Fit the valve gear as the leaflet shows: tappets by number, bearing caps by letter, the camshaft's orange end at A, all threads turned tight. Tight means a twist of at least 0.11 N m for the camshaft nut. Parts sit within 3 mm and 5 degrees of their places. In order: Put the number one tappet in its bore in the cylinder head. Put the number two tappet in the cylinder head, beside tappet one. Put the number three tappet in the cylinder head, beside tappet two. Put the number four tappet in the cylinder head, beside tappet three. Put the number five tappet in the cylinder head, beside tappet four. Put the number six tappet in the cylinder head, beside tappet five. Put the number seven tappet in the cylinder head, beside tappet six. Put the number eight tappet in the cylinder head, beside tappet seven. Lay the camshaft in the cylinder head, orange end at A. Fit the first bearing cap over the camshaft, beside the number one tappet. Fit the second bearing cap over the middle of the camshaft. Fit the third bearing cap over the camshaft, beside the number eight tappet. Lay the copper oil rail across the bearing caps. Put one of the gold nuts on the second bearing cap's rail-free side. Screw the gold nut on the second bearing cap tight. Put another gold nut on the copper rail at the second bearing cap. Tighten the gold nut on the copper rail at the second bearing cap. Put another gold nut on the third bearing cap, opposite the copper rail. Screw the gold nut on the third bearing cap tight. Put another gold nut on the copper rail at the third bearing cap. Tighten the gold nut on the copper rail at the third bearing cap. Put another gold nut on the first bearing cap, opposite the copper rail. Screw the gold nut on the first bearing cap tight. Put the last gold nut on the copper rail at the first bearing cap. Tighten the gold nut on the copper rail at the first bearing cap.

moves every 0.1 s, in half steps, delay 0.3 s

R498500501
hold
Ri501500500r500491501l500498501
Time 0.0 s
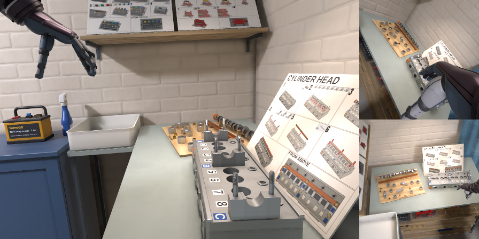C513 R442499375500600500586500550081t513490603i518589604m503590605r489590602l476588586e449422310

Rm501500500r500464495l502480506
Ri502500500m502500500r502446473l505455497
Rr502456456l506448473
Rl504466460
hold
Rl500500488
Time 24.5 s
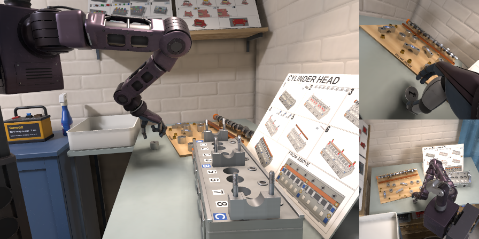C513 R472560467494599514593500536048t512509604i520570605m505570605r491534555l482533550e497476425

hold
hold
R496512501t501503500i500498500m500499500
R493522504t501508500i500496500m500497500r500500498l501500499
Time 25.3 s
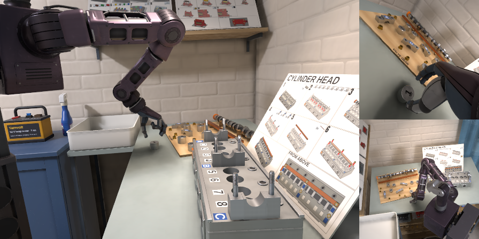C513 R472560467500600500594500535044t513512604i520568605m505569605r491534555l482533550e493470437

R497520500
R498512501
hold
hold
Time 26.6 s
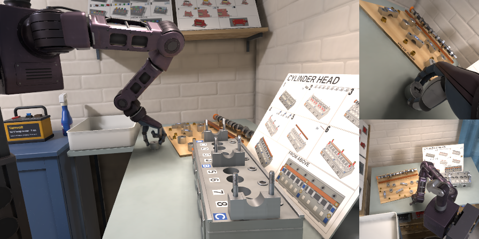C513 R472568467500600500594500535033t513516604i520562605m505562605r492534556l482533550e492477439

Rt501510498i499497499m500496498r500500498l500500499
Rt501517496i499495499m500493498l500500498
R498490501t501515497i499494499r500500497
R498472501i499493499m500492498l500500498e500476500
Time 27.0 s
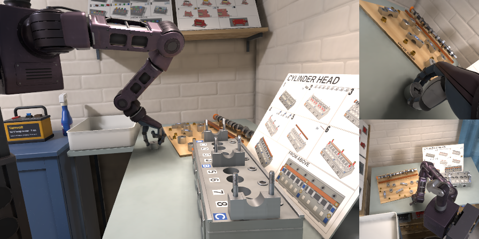C513 R472568467500600500594500535031t513516605i520560605m505561605r492534556l482533550e492477439

R500452497i499492498r500500498l501500498
R506434492500502500500r500500498e508440478
R520422481t501514497r500500498l500500498e513434450
R538420464499504498500e523438411
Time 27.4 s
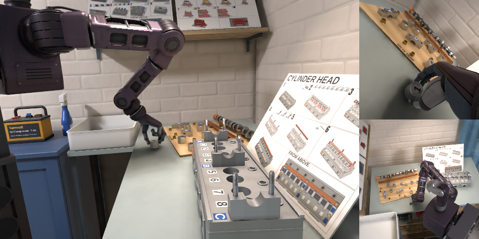C513 R472566467499600500594501535028t513519604i520560605m505560605r492534553l482533548e493475439

R555426450499506498500i499494499m500493498r500500498l500500498e529460365
R566436441500506500500e522480335
R570446437500506500500e508494323
R570448435500506500500r500501498l500501499e486510322
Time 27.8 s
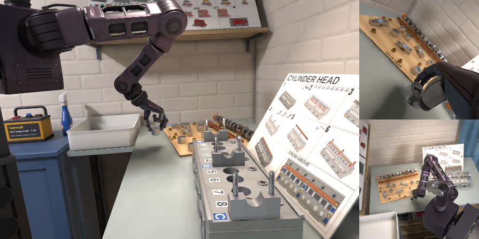C513 R476551463500600500594500533028t513518604i520559605m505559605r492533551l482533545e496462428

R572448436499508498500e471538322
R572450436499506498500e454562336
R573452435499506498500e443570358
R572450436500506500500e440566389
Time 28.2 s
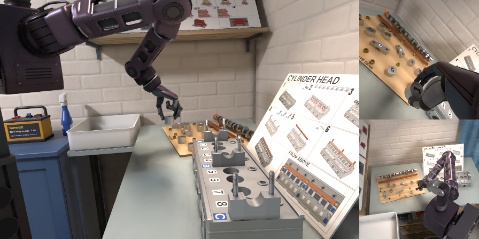C513 R491539450499600500596501529028t513519604i520560605m505560605r492534549l482534544e498460393

R573450435500506500500
R575450434499506498500
R573468435499506498500e461518452
R570496437499506498500e471494467
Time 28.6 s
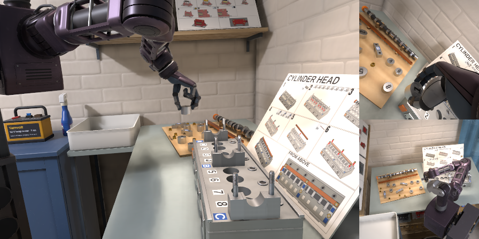C513 R506529437499600500597501524028t513519604i520560605m505560605r492534548l482534543e487473364

R556534452499506498500e479496478
R532566473
R512582493
R501582502499500498500
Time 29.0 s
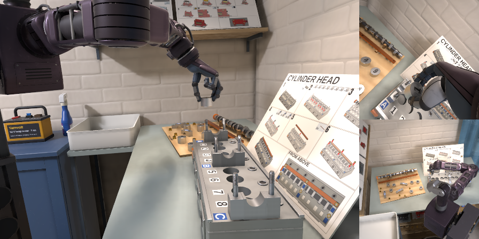C513 R522523423499600500598501520028t513519604i520560605m505560605r492534548l482534543e478479353

R497570503
R497560503
R497546503
R497534503
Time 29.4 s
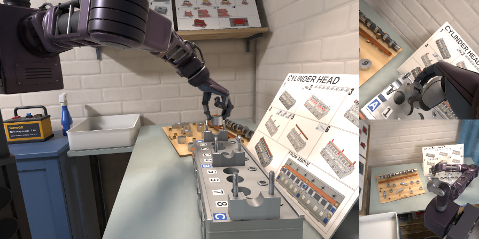C513 R526537419499600500598501519028t513519604i520560605m505560605r492534548l482534543e478478353

R497522500
hold
hold
hold
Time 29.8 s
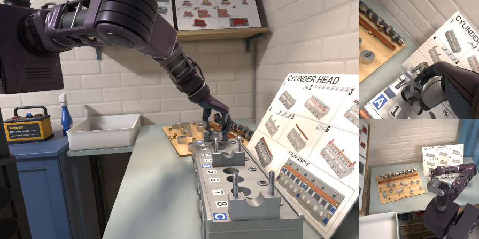C513 R526548419500600500598500519028t513519604i520560605m505560605r492534548l482534543e481478356

hold
hold
R500498503
hold
R498498504
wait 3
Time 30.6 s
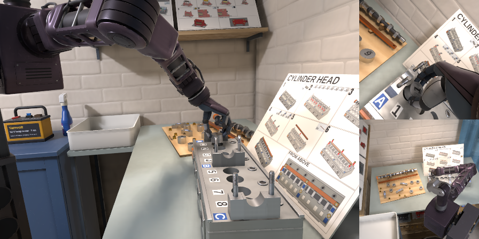C513 R526549419500600500598500519028t513519604i520560605m505560605r492534548l482534543e481477356

R500500500
R500502500
R500504500501502502500
R500508500
R498510501500500500500
R498510501
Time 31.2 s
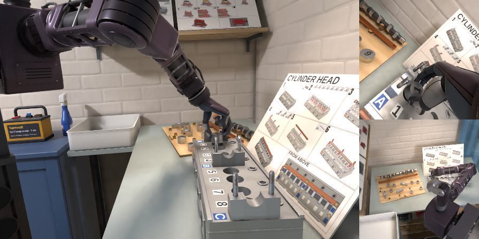C513 R526549419500600500598500519028t513519604i520560605m505560605r492534548l482534543e481477356

R498510501
R498512501
R498512501
R498510501
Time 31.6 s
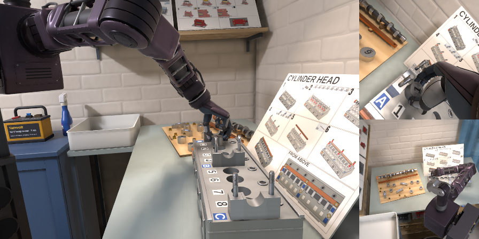C513 R526551419499600500598501518028t513519604i520560605m505560605r492534548l482534543e482477357

R498508501
hold
hold
R498500501
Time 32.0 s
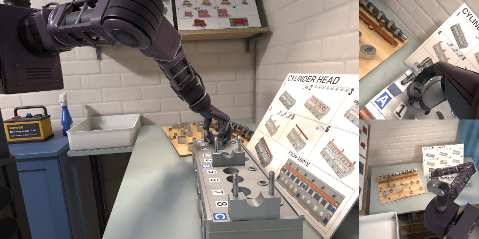C513 R527554419499600500598501518028t513519604i520560605m505560605r492534548l482534543e483477358

hold
hold
hold
R498498501
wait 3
Rr500501500l500501499
R498500501t500507499i500497499m500497499
Rt500499500i500501500m500501500r500499500l500500501
Rt500498500i500503500m500502500r500499500l500499501
Rt500496500i500504500m500504500
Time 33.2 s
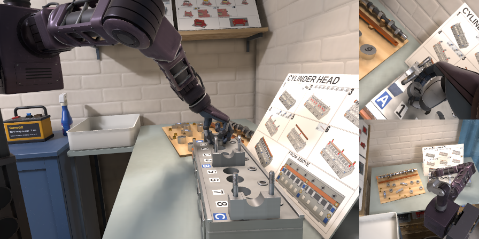C513 R526554419499600500598501518028t513519604i520560605m505560605r492534548l482535543e483477358

Rt500493500i500507500m500507500r500500502l500499502
Rt500494500i500508500m500508500r500500503l501498502
Ri500504500r500499503l501499505
Rt500499500m501504500r500501504
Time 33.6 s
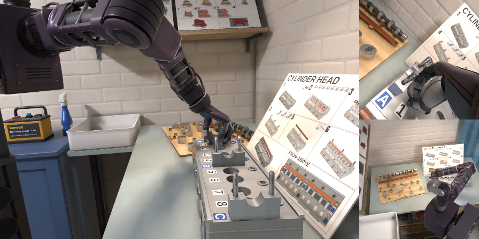C513 R526554419499600500598501518033t512516604i520562605m505562605r492534548l481534544e483477358

R498490501r500500503
R498474501r500501503
R498454501m500499500r500500502l500500501
R498434501m500498500
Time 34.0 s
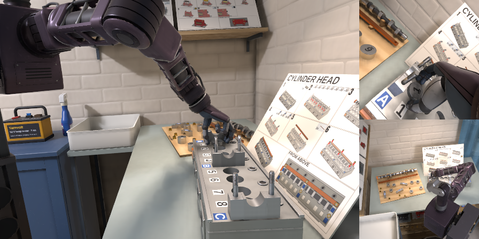C513 R526554419499600500598501518046t512511605i520568605m505569605r492533552l482533548e483477358

R498414504r500500501
R498400507
R497406528
R494426556500502500500
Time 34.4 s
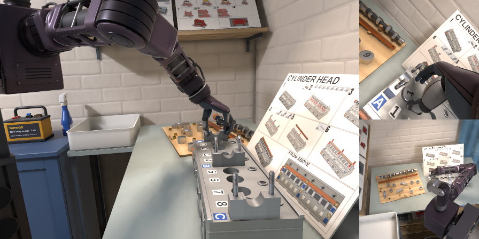C513 R527545419499600500598501518045t512511605i520568605m506569605r492534555l482533550e480477355

R494462585
R494502600498502501500
R494528606498504501500
R492536607
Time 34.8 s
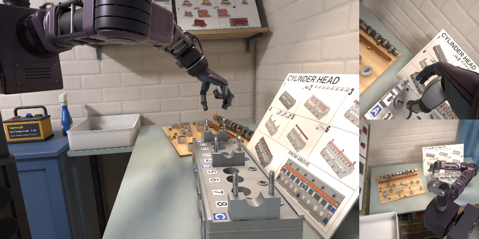C513 R526527424499600501598500518045t512511605i520568605m506568605r492534555l482533550e481476356

R492536604500502497500e545484608
R491536603500502497500e536490610
R491536603502504499500e527496615
R491538603
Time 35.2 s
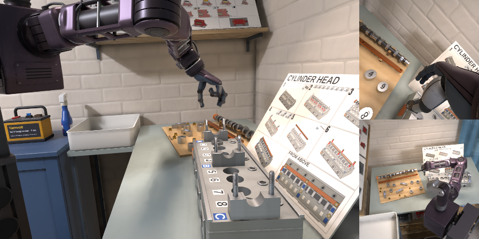C513 R525530445499600500599501516045t512511605i520568605m506568605r492534555l482533550e493471375

R491536603500502500500
R491536603500502500500
R490536604502502499500
R491536603502504499500
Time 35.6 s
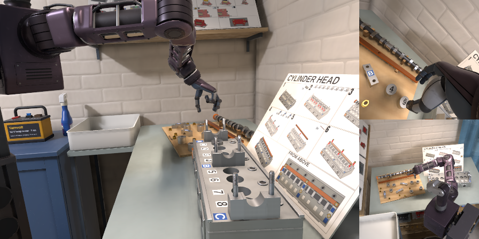C513 R524538467499600500599501513045t512511605i520568605m506568605r492534555l482533550e499470400

R491534600
R492532594500502497500
R493530583e464526586
R494524572500502497500
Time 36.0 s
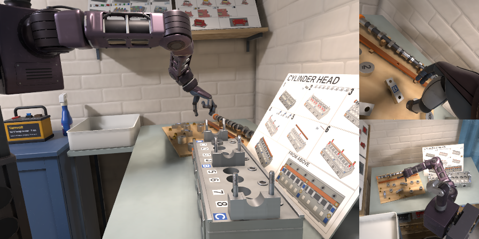C513 R522546488499600500599501511045t512511605i520568605m506568605r492534555l482533550e498475423

R494520562502502499500
R495516551
R498512538
R498510530
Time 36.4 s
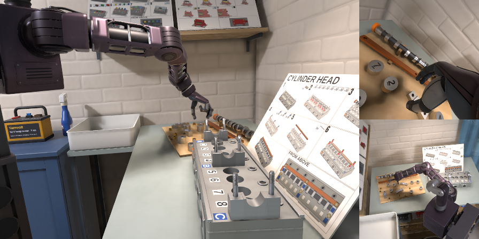C513 R521553506499600499600501510045t512511605i520568605m506568605r492534555l482533550e491481442

R498506520
hold
hold
hold
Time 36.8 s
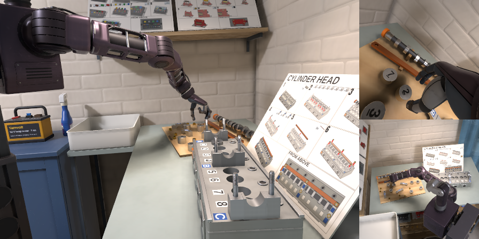C513 R521556515499600500600501509045t512511605i520568605m506568605r492534555l482533550e484486451

hold
hold
R496498498
hold
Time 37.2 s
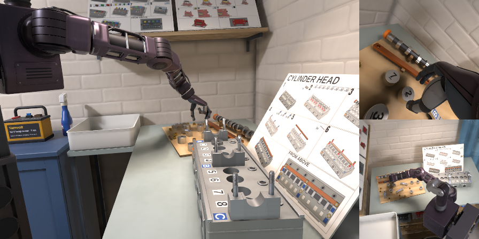C513 R521557516500600500600500509045t512511605i520568605m506568605r492534555l482533550e483487452

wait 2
R497508500500502500500
R497518500
R497524500
R498522501
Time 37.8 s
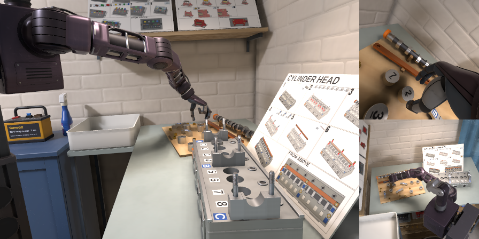C513 R520557516500600500600500509045t512511605i520568605m506568605r492534555l482533550e483487452

R497524500
R497522500
R497518500
R497512500
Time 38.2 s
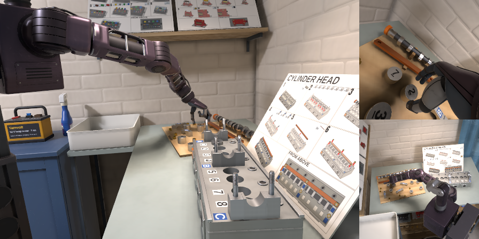C513 R520561516499600500600501508045t512511605i520568605m506568605r492534555l482533550e482490453

hold
hold
hold
Rt500505500i500495500m500495500
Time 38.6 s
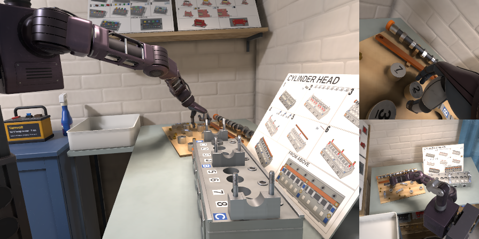C513 R520565516500600500600500508045t512511605i520568605m506568605r492534555l482533550e480493454

hold
Rt500505500i500495500m500495500
Rt500504500i500495500m500495500
Rt500504500i500495500m500495500
Rt500504500i500495500m500495500
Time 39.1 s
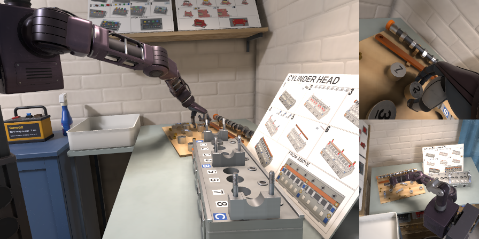C513 R520565516500600500600500508037t512514605i520564605m506564605r492534555l482533550e480493454

Rt500500499i499500500m499500500
Rt501506499i500498500m500498500
Rt501512498i499496499m500496499r500500498l500500498
Rt501516497i500493499m500493498
R497490500t501514497i499493498r500500497l501500498
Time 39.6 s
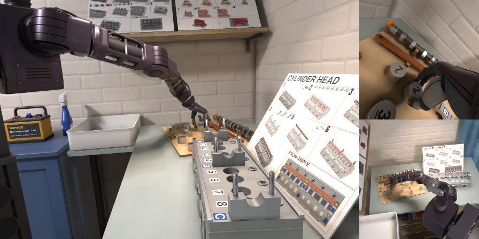C513 R521565516500600500600500508031t512517605i520560605m505560605r492534555l482533550e480493454

R497472500t501515496i499491498m500491497l501501498
R499450498r500500498
R497430497r500500498l500500498e525450487
R499416486r500500498l500500498
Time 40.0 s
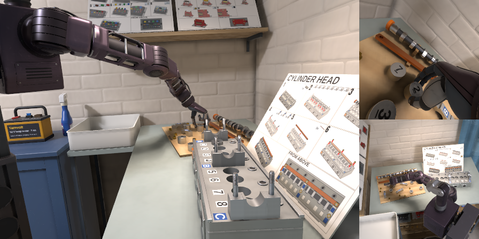C513 R520565516500600500600500508028t513519604i520560605m505560605r492534553l482533548e480493454

R499408464499496498500
R501418438500494500500r499500498l500500498
R503440412500494500500
R503460397498492501500
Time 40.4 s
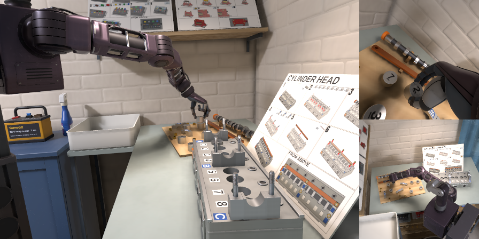C513 R521552515500600500600500508028t513519604i520559605m506559605r492534551l482534546e486483450

R502474389498492501500r500501499l500501499
R504480388498492501500
R503482387498492501500e516476384
R503482387498492501500e506476381
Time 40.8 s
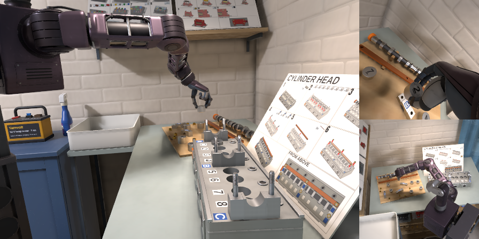C513 R522539499501600501599499513028t513519604i520559605m506559605r491534549l482534544e496473430

R503480387498492501500r500501499
R504482388498492501500
R504482385498492501500
R504482388498492501500
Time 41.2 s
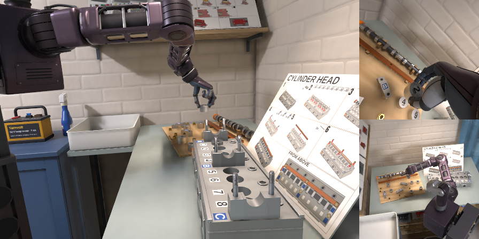C513 R523535476500600500598499519028t513519604i520559605m506559605r492535548l482535543e500469406

R504482388500492500500
R502482389500492500500
R502482389498492501500
R504484391498492501500
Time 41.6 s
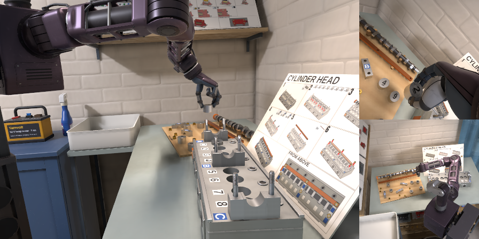C513 R524532453500600500597500524028t513519604i520559605m506559605r492536547l482535543e495470381

R504486391500492500500
R504502398500492500500
R503530412500492500500
R503554438e455516464
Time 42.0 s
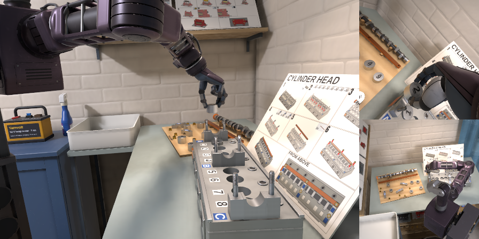C513 R525528429500600500595500530028t513519604i520559605m506559605r492536547l482535543e482476357

R501566466497498500500e481512487
R498566488e498508501
R499560498
R500546503
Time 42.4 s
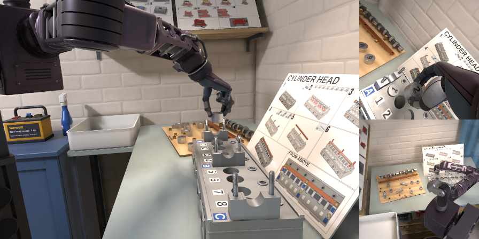C513 R526533411500600501594500535028t513519604i520559605m506559605r492536547l482535543e469481345

R498534501
R498520501
hold
hold
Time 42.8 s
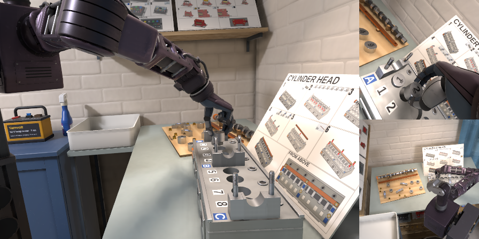C513 R526546409500600500594501535028t513519604i520559605m506559605r492536547l482535543e470481346

hold
hold
R500500503
R501500504
hold
